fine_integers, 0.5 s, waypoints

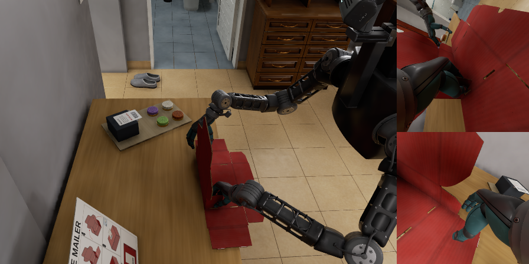R 580 -191 43, -6 24 -97, 97 24 0, 70, tips 15 5 124, 21 89 125, 4 89 126, -12 90 122. L 549 118 18, 44 4 -90, -15 99 -2, 0, tips 14 -41 123, 20 -53 125, 4 -51 124, -12 -49 121. Base. Camera 719 830 1017, -9 -75 -66, -100 8 5
57988,-19123,4309,-18126,-23032,-2264,6985,1504,462,12438,2070,8949,12497,406,8945,12556,-1244,9015,12171,54886,11766,1805,-2030,26767,154,0,1440,-4065,12323,1960,-5267,12472,367,-5104,12372,-1187,-4949,12052,0,0,0

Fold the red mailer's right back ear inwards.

54641,-16953,4310,-17483,-23807,-1973,7033,1537,438,12456,2073,8968,12496,410,8963,12558,-1247,8997,12171,54269,12055,-810,-2022,27102,395,2,1998,-7274,10629,1956,-3401,11600,470,-4203,11940,-1132,-4598,11898,7,-2,0
